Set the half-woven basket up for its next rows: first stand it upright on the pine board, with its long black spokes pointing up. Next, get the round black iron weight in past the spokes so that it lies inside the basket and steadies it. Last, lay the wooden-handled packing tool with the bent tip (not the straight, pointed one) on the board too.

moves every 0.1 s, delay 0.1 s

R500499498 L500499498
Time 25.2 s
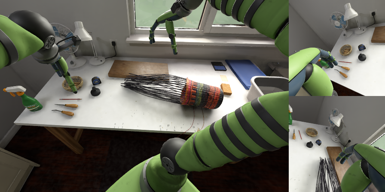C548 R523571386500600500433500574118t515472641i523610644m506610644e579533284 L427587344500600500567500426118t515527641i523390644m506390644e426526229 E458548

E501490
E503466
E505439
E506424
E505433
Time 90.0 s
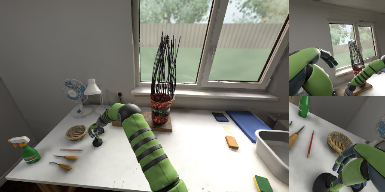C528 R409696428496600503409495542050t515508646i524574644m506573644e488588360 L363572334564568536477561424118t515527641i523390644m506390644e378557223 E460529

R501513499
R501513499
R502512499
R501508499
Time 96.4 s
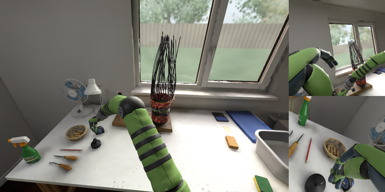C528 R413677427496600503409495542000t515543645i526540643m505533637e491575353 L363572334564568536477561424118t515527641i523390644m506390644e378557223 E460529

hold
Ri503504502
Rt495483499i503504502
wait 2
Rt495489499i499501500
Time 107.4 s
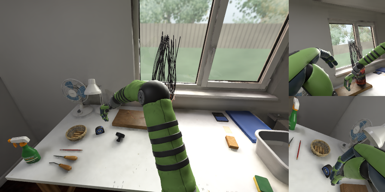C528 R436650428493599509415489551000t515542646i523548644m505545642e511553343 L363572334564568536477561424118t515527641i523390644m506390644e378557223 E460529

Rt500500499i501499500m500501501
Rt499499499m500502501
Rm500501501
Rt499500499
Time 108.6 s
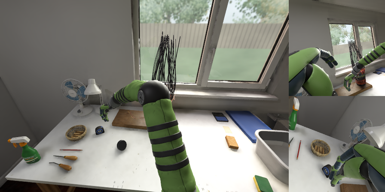C528 R436650428493599509415489551000t515539645i525547644m505546643e511553343 L363572334564568536477561424118t515527641i523390644m506390644e378557223 E460529

Ri499498500
Rt500501499
hold
Rt500500499m500501500
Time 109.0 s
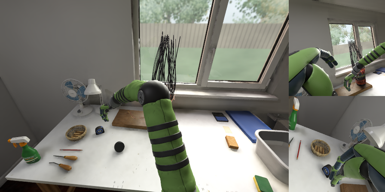C528 R436650428493599509415489551000t515539645i525547645m505546643e511553343 L363572334564568536477561424118t515527641i523390644m506390644e378557223 E460529

Rt499498499
hold
Rm500500501
hold
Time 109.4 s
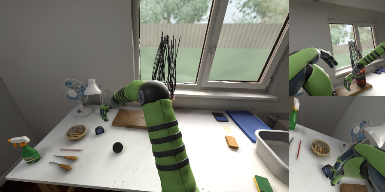C528 R436650428493599509415489551000t515540645i525547645m505547643e511553343 L363572334564568536477561424118t515527641i523390644m506390644e378557223 E460529

hold
hold
hold
hold
Rm500501500
hold
hold
hold
hold
hold
hold
hold
hold
Rm500500501
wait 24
Rm500500499
hold
hold
Rt500499499m500499500
hold
hold
Rt499498499
hold
hold
hold
hold
hold
hold
hold
hold
hold
hold
hold
hold
hold
hold
hold
hold
hold
hold
Rt500497499
Rm500500501
hold
hold
Rt499497499
hold
hold
hold
hold
hold
Rt499496499i500501500
Rt499486501i502512503m499494493
Rt498463502i501533505m499484473
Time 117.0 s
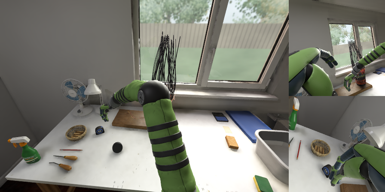C528 R436650428493599509415489551000t515538645i526551645m505545643e511553343 L363572334564568536477561424118t515527641i523390644m506390644e378557223 E460529

Rt496443498i495550502m500487455
Rt497445493i490548496m501495452
Rt501466493m501501469
Rt503486496i494514496m502500487
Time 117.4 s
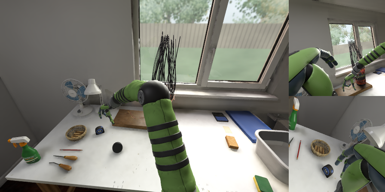C528 R436650428493599509415489551079t512476642i518606645m505533588e511553343 L363572334564568536477561424118t515527641i523390644m506390644e378557223 E460529

Rt503495499m501501493
hold
R502501500499498500500t500506502i500495500
R504506501497494500500t500513503i500489500
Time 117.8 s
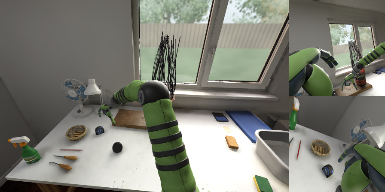C528 R436650428493599508414490551084t515473641i515610644m506534581e511553343 L363572334564568536477561424118t515527641i523390644m506390644e378557223 E460529

R507513502493490500500t500513505i500489500
R510520503490485499500t500513501i499489500
R511524504488481499500t500514501i500489500
R512526505487479499500t500513500i500489500
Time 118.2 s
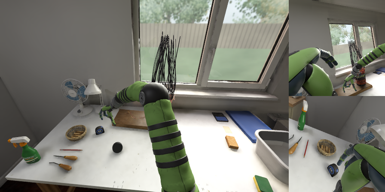C528 R438656429494600498408495538059t515490646i515594644m506534581e512560350 L363572334564568536477561424118t515527641i523390644m506390644e378557223 E460529

R512527504486479499500i500489500
R512527504486479499500t500501498i500489500
R512528504486479499500t500501497i500488500
R511528504486479499500t500503498i500495500
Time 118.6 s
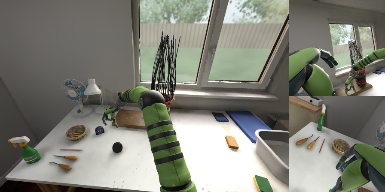C528 R442665429498598481401500514045t515497645i515580644m506534581e510575362 L363572334564568536477561424118t515527641i523390644m506390644e378557223 E460529

R511528504486479499500t500505500i500495500
R510527504487480499500
R510526504487481499500t500505501
R509524502488483499500t500505501
